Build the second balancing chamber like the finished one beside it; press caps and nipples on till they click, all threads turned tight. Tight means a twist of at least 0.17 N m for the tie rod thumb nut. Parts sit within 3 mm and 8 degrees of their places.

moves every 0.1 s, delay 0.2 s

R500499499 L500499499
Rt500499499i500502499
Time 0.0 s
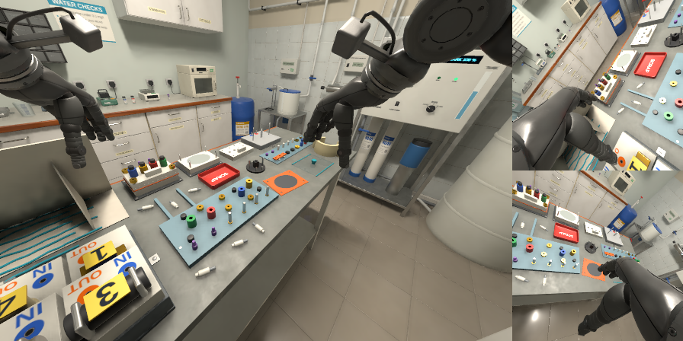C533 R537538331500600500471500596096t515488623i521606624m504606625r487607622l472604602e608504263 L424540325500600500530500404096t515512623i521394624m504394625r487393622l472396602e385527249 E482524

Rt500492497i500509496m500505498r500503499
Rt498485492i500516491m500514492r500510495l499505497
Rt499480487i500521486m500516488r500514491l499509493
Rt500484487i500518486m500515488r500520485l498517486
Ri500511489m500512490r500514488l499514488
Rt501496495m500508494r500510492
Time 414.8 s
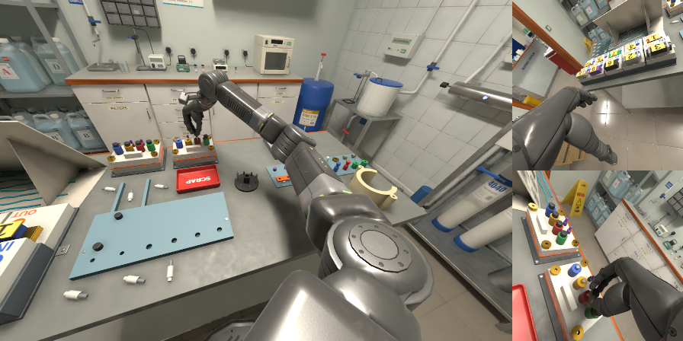C541 R446589403498600501418498557010t515533624i524556626m506560625r490542556l478541551e531566350 L371538169500600500574500433096t515512623i521394624m504394625r487393622l472396602e429542113 E452538

hold
hold
R500502500t501511497i498494498m500495498r500501500
R500505500t502517495i498491497m500492497
R500506500t502520493i498490496m500491496
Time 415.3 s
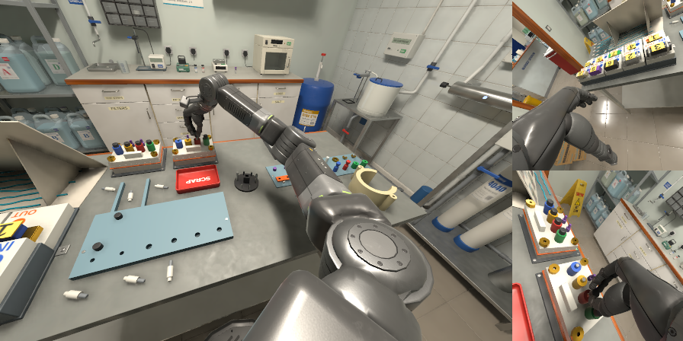C541 R446591403497600502418497557010t515533624i524556626m506560625r490542556l478541551e531567350 L371538169500600500574500433096t515512623i521394624m504394625r487393622l472396602e429542113 E452538

R500506500t502520493i498489496m500490496
Ri497489496
hold
hold
R501500500
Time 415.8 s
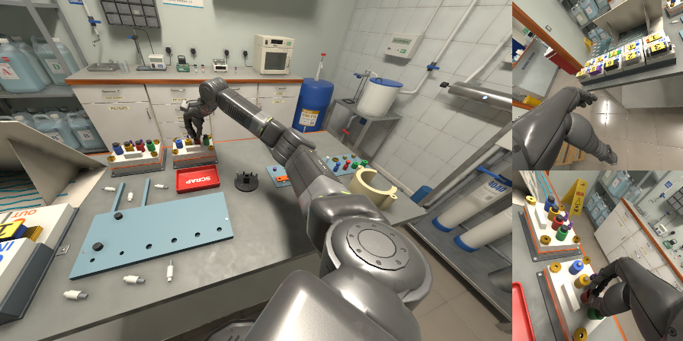C541 R446593403497600502418497557008t515534624i524556626m506559625r490543556l478541551e531568350 L371538169500600500574500433096t515512623i521394624m504394625r487393622l472396602e429542113 E452538

R501501500t501514495i498492497m500493497
Rt500505499i500497499m500498499
Rt500499500i500501500m500501500
Rt500499500i500502500m500501500
Rt500499500i499502500m500502500
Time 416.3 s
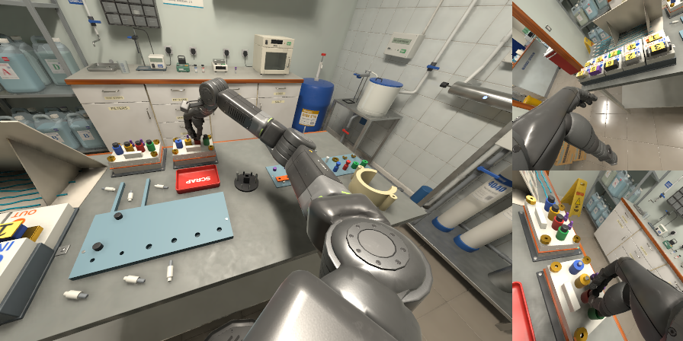C541 R446594403497600502418497557010t515533625i524556626m507560625r490543556l478541551e531568350 L371538169500600500574500433096t515512623i521394624m504394625r487393622l472396602e429542113 E452538

Rt500498500i500502500m500502500
Rt500495500i500507500m500506500r500499501l500499501
Ri500508500r500497503l501498503
Rt500498500i500506500m500502500r500498506l501498505
Ri500502500r500499504
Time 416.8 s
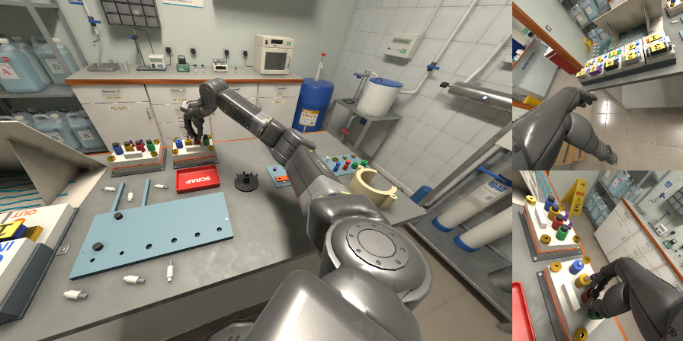C541 R446594403497600502418497557020t515529625i524562626m507565625r490542557l478541551e531568350 L371538169500600500574500433096t515512623i521394624m504394625r487393622l472396602e429542113 E452538

Rr500500503
R501496500r500500502l500500502
R500493501t500504500i500496500m500497500r500500505l500500504
R499491502t500506500i500493500m500495500
R499491502t500506500m500495500
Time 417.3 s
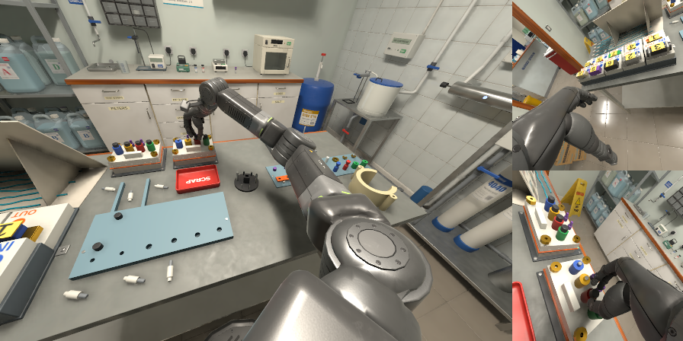C541 R446593403497600502418497557023t515528625i524566626m506566625r490540563l479539557e531568350 L371538169500600500574500433096t515512623i521394624m504394625r487393622l472396602e429542113 E452538

R499494502t500506500i500493500m500495500
R500497501t500505500i500493500m500495500
Rt500506500i500493500m500495500
Rt500506500i500494499m500495500
Rt500506500m500495500
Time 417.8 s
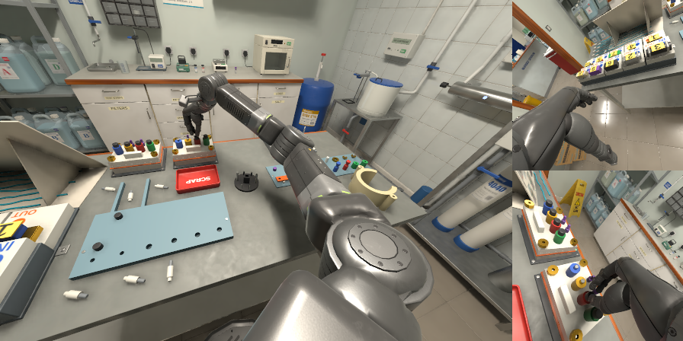C541 R445590404497600502418497557005t515537625i524555626m506558625r490540566l479539560e530566350 L371538169500600500574500433096t515512623i521394624m504394625r487393622l472396602e429542113 E452538

R501501500t500502499m500499499
R501505500t501506498i499497499m500498499r500500499l500500499
R501509501t501511496i498494498m499496498r500500497l500500497
R501512501t501510497i498495498l501500497
R501516501t502512495i498493497m499495497r500500497l501501497
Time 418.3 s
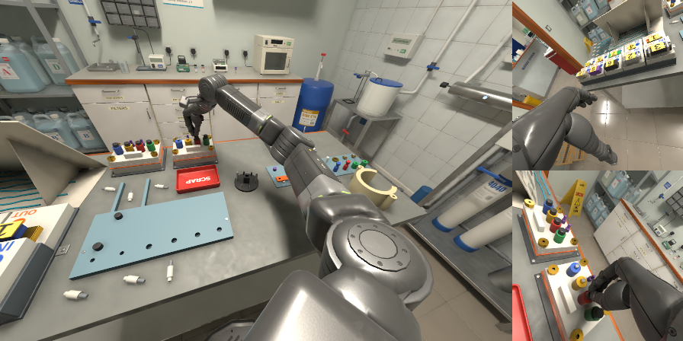C541 R446591404497600502418496557000t515543624i524551625m507553625r490540566l479539559e530567350 L371538169500600500574500433096t515512623i521394624m504394625r487393622l472396602e429542113 E452538

R500521502t502513495i498493497m500495497r500500497l501501497
R500524503
R500525504r500500497l500500498
Rr500500497l500500498
Rt502511496l500500498
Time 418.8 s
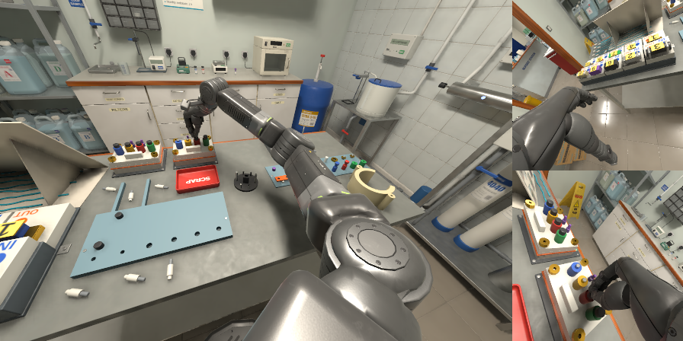C541 R445592405495600503418494557000t514545623i524550625m506552624r490540561l479540555e529568352 L370538169500600500574500433096t515512623i521394624m504394625r487393622l472396602e428542115 E452538

Rr500501497l500501498
hold
R500519503l500501499
R499508503r499501499l500501499
R499501503
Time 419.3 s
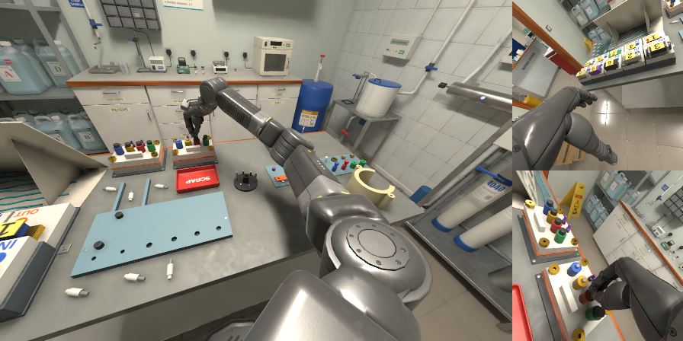C541 R445592405495600502418495557000t515546623i524550625m506552624r491541557l479541552e529568352 L370538170500600500574500433096t515512623i521394624m504394625r487393622l472396602e427542116 E452538

R499496502r499501499
R501495500r500502499
Rr500501499
hold
hold
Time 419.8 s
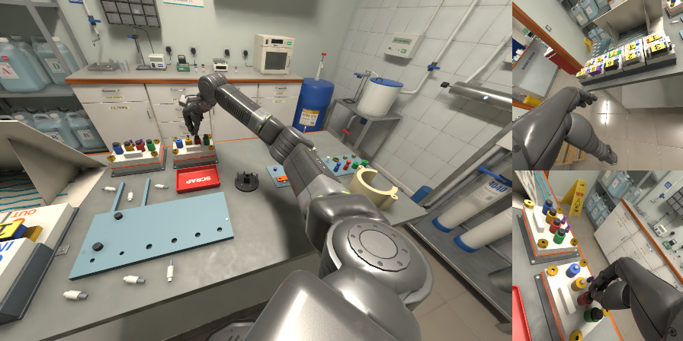C541 R446590404497600502418497557000t515545623i524550625m506552624r490543556l478542551e530567350 L371538169500600500574500433096t515512623i521394624m504394625r487393622l472396602e429542113 E452538

hold
Rt501504499i499497499m500499500r500501498l500501499
Rt501501499i499498499m500500501r500500501l500500501
Rt500501499r500499503l501499502
Rr500499504l501498503
Rr500499503
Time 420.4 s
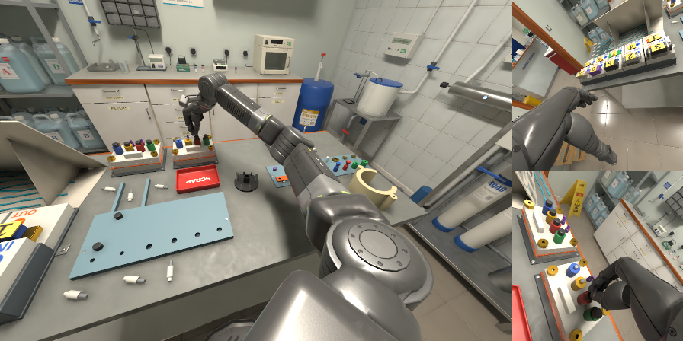C541 R446590404497600502418497557000t515544624i524551625m506553625r490543556l478542551e529567350 L371538169500600500574500433096t515512623i521394624m504394625r487393622l472396602e429542113 E452538

Ri500498500l500499502
hold
Rm500499499r500500501
R500499499
R497491492t501498500i500503500m500504500r500500502l501500501e501494501
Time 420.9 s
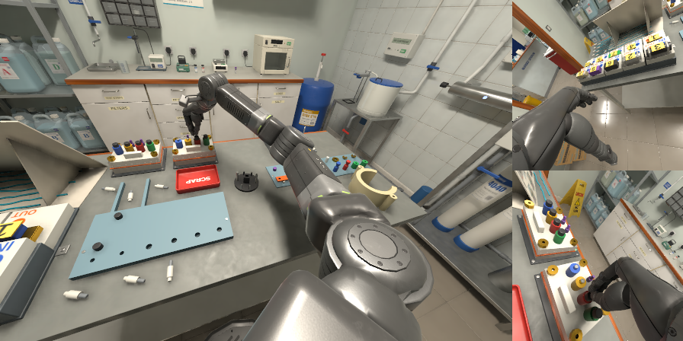C541 R446590404497600502418497557000t514543624i524551626m506553625r490542560l478540554e529567350 L371538169500600500574500433096t515512623i521394624m504394625r487393622l472396602e429542113 E452538

R493483482t501489501i501513501m500511501r500498503l500500503
R486485467t501483501i500518501m500515501r500498504l500500503
R480494454t500485500i500516500m500512500l500500503
R478499449t500491500i499508499m500507500r500500502
R478500449r500500502
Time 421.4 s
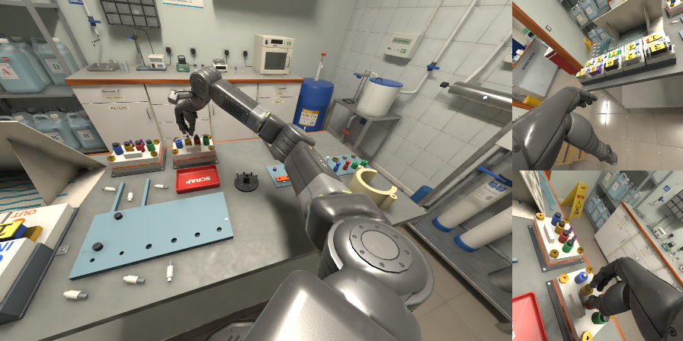C541 R441585394497600502418496557018t515531624i524564627m506564625r490540564l478540557e530565350 L371538169500600500574500433096t515512623i521394624m504394625r487393622l472396602e429542113 E452538

R478500449l500499501
R478500448r500501501e485500498
R479499449e481499497
R479499449e478499496
R478500448l501500500
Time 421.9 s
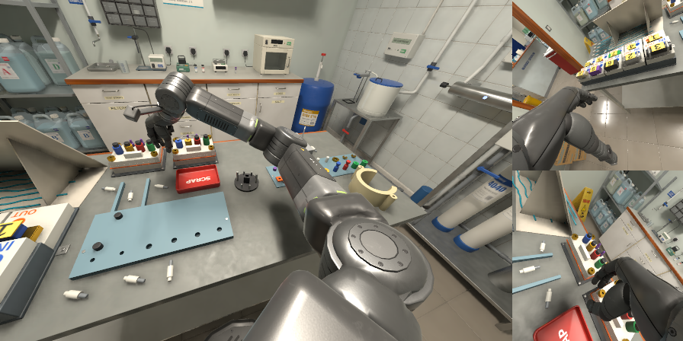C541 R429585366497600502418496557029t515525624i524569625m506569625r490540566l478539559e525567350 L371538169500600500574500433096t515512623i521394624m504394625r487393622l472396602e429542113 E452538

R478500448
R478501449
R479504450
R480513452
R482524457e474509487
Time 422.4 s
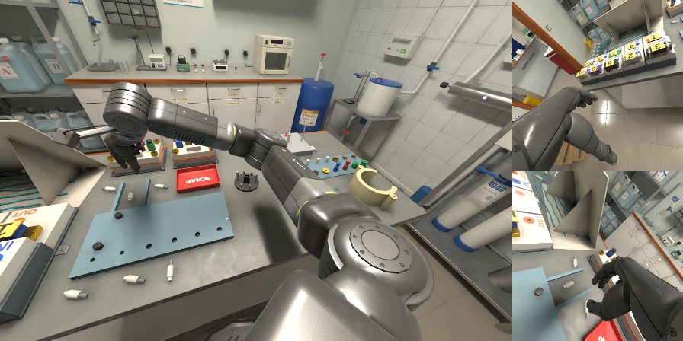C541 R417586339497600502418496557029t515525624i524569625m506569625r490541566l479539559e511567346 L371538169500600500574500433096t515512623i521394624m504394625r487393622l472396602e429542113 E452538

R486537466500500500500
R491543477
R496540488
R499529496
R500516500
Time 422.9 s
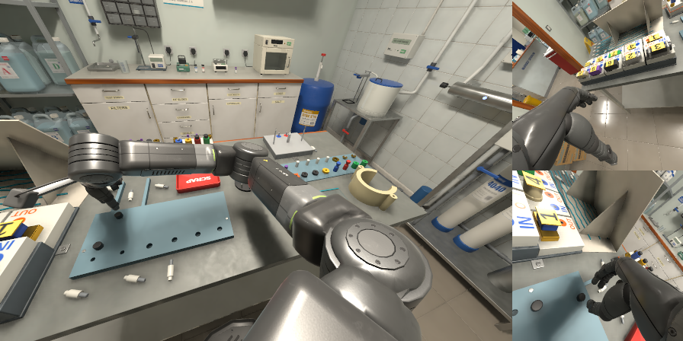C541 R409602321497600502418497557029t515525624i524569625m506569625r490541566l479539559e500574341 L371538169500600500574500433096t515512623i521394624m504394625r487393622l472396602e429541114 E452538

hold
hold
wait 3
R501498501
hold
hold
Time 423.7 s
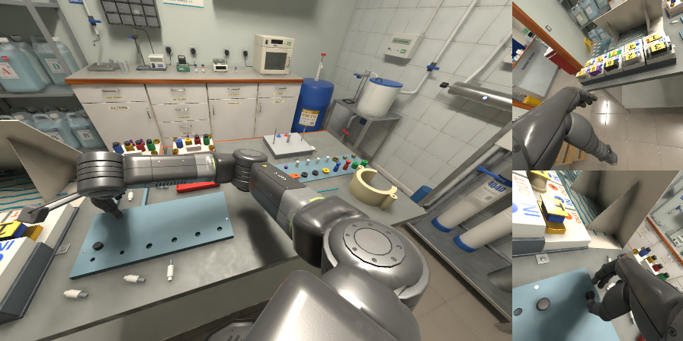C541 R409608321497600502418497557029t515525624i524569625m506569625r490541566l479539559e501579339 L371538169500600500574500433096t515512623i521394624m504394625r487393622l472396602e429541114 E452538

hold
R502508501t500505500i500495500m500495500
R502516502
R502514501t500505500i500495500m500495500
R501505501t500504500i500495500m500495500
Rt500504500i500495500m500495500
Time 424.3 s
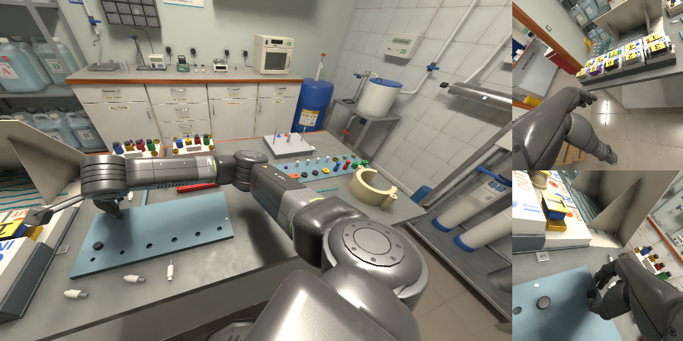C541 R409611321497600502418497557022t515528624i524565626m506565625r490541566l479539559e502580339 L371538169500600500574500433096t515512623i521394624m504394625r487393622l472396602e429541114 E452538

Rt500504500i500494500m500495500
Rt500504500i500494500m500495500
Rt500502499i500499499m500499499
Rt500506498i499498498m500498498r500500499l500500499
R501492501t501510497i499497498m500497498r500500497l500500497
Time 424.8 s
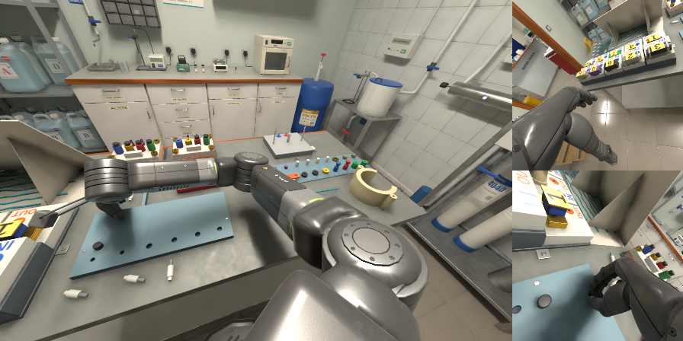C541 R409612321497600502418496557012t515532625i524559626m506559626r490541566l479539559e502581339 L371538169500600500574500433096t515512623i521394624m504394625r487393622l472396602e429541114 E452538

R501478502l501500497e497486502
R502462506t501508498r500500497e497478505
R505452513t500507498i499496499m500496498r500500497l501501498e499474507
R509453522l500500498
R512459533r500500497l500500498
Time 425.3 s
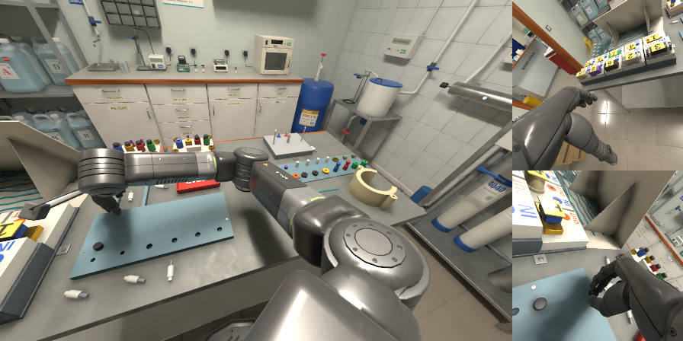C541 R409604322497600502418496557011t516534624i524559625m506559625r490540563l479539556e501576340 L371538169500600500574500433096t515512623i521394624m504394625r487393622l472396602e429542113 E452538

R516469543r500500497l500500498
R518480548
R519490551r500501497l500501498
R519495553
R519499553e525496508
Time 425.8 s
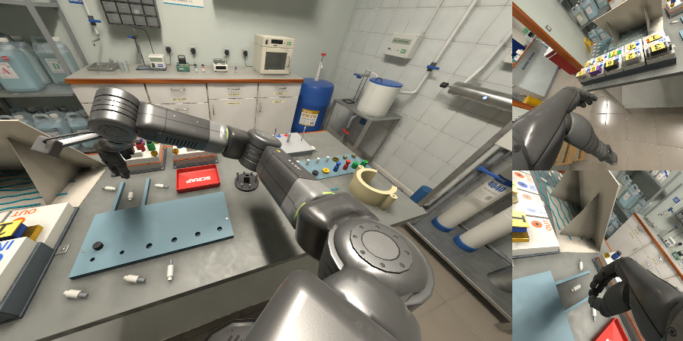C541 R416586340497600502418497557011t515533624i524559625m507559625r491540559l479540553e509567345 L371538169500600500574500433096t515512623i521394624m504394625r487393622l472396602e429541114 E452538

R519499552r499501499l500501499
R519499553
R519500553
R519500552r500501499
R520499553
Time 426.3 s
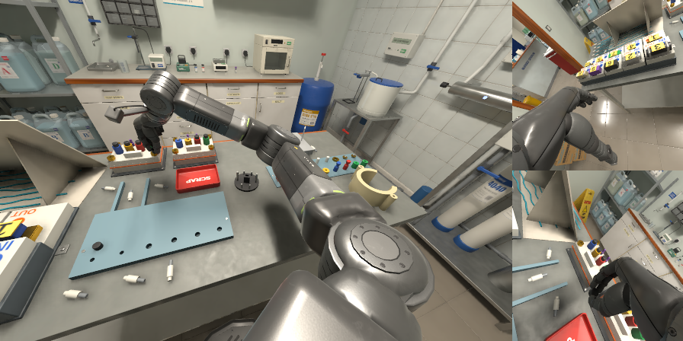C541 R426585367497600502418497557011t515533624i524559625m507559625r490542557l478541551e521566349 L371538169500600500574500433096t515512623i521394624m504394625r487393622l472396602e429541113 E452538

R519500552
R519502551
R515507541
R509514524
R505516511
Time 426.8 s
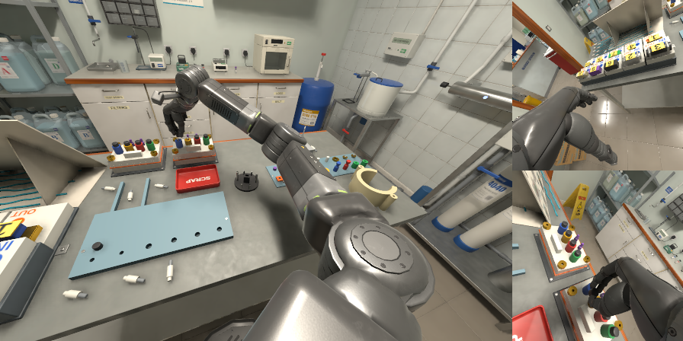C541 R435585394497600502418497557011t515533624i524559625m507559625r490542556l478541551e524564350 L371538169500600500574500433096t515512623i521394624m504394625r487393622l472396602e429541113 E452538

hold
hold
hold
hold
hold
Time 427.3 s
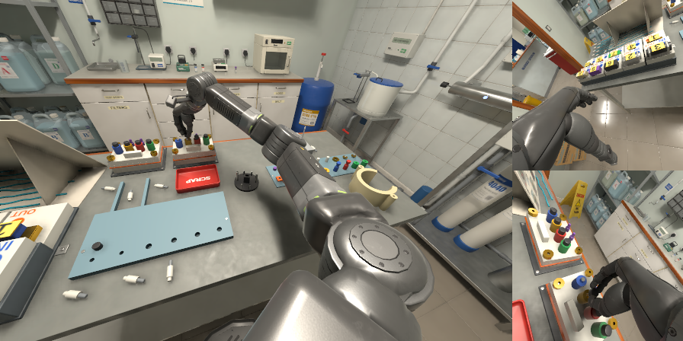C541 R438590401497600502418497557011t515533624i524559625m507559625r490542556l478541551e524566349 L371538169500600500574500433096t515512623i521394624m504394625r487393622l472396602e429541113 E452538

hold
R500500500
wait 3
R502501500t501513496i499493498m499494498
R502502500t502519494i498490497m499491497
R502503500t502519493
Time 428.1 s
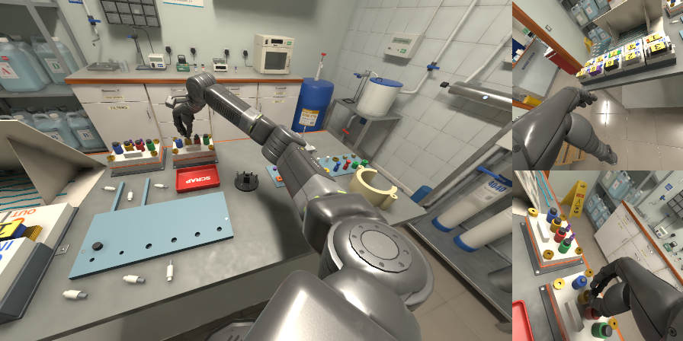C541 R438590401497600502418497557011t515533624i524559625m507559625r490542556l478541551e524566349 L371538169500600500574500433096t515512623i521394624m504394625r487393622l472396602e429541113 E452538

R501502500t502519493i498490496m500491496e503498500
R501503500i498489496
R501504500t501518493
hold
hold
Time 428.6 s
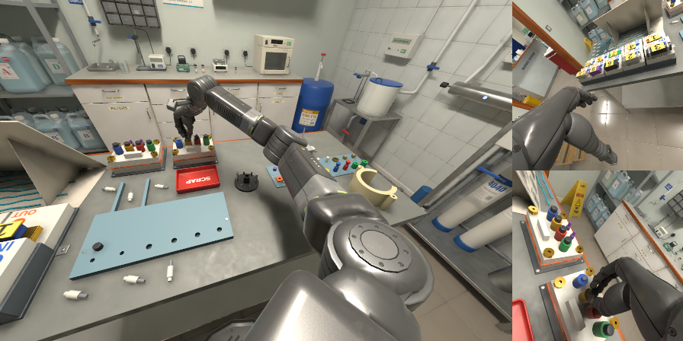C541 R438592401497600502418496557009t516535624i524559625m506559625r490542556l478541551e525566350 L371538169500600500574500433096t515512623i521394624m504394625r487393622l472396602e429542113 E452538

hold
hold
hold
R501500501
R501501501t501513496i499493498m499494497
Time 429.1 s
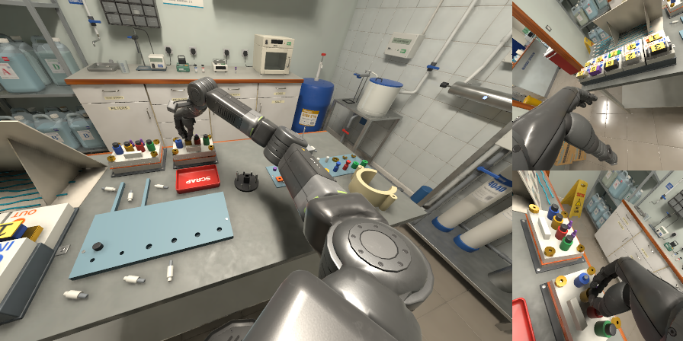C541 R438593401497600502418497557009t516534624i524559625m506559625r490542556l478541551e525567350 L371538169500600500574500433096t515512623i521394624m504394625r487393622l472396602e429542113 E452538

Rt500504499i500498499m500498499
Rt500499500i500501500m500501500
Rt500499500
Rt500499500i499502500m500502500
Rt500498500i500502500m500502500
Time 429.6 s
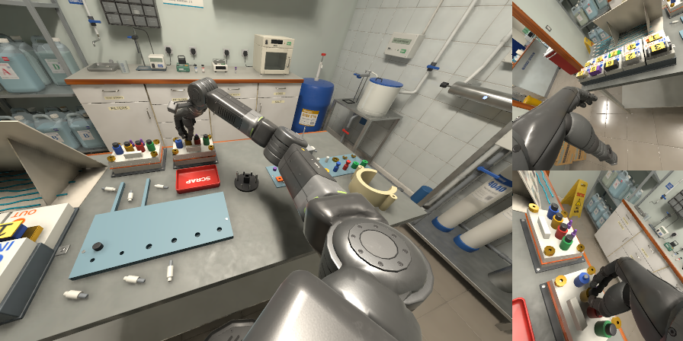C541 R438594401497600502418497557012t515533624i524560626m506560626r490542556l478541551e525567350 L371538169500600500574500433096t515512623i521394624m504394625r487393622l472396602e429542113 E452538

Rt500496500i500504500m500504500
Ri500504500m500504500
Rt500498500r500498502l500499502
Rr500498506l500498505
Rr500500505l500499504
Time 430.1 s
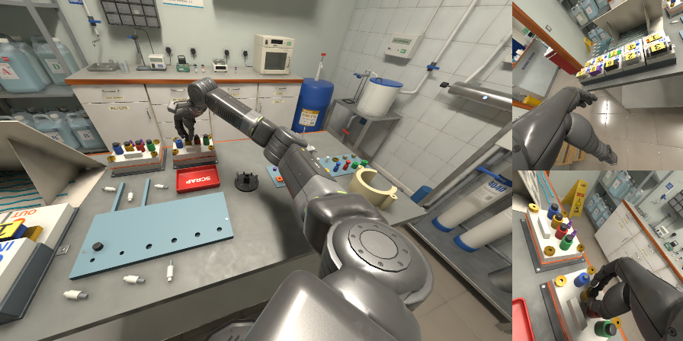C541 R438594401497600502418497557021t515529624i524565626m506564626r490542556l478541551e525567350 L371538169500600500574500433096t515512623i521394624m504394625r487393622l472396602e429542113 E452538

R500496500r500500503
R500493500t500503500i500496500m500497500r500499505l501499505
R499491501t500505500i500494500m500494500r500499505
R498492501i500494500
R498494501t500504500i500494500m500494500
